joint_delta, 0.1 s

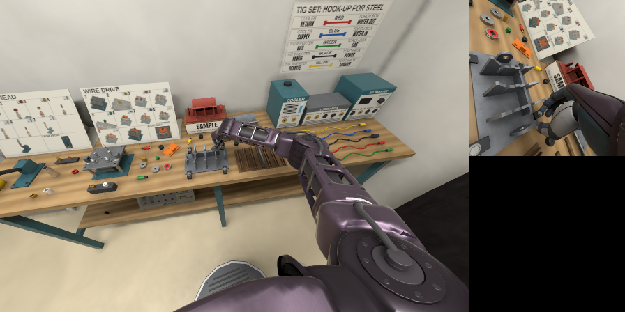R joints 64 32 -77 77 42 -54 28, 628 -133 103, 8 -19 -98, 93 37 1, 16, tips 12 25 104, 20 54 106, 6 53 105, -9 34 56, -18 33 49. Torso joints 780. Base. Head -19 50. Camera 124 -29 637, 61 -21 -77, -33 -94 0

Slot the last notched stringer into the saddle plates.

R502601495509727597198499t500500500i500499499m500500500r500500500l500500500 B500500500
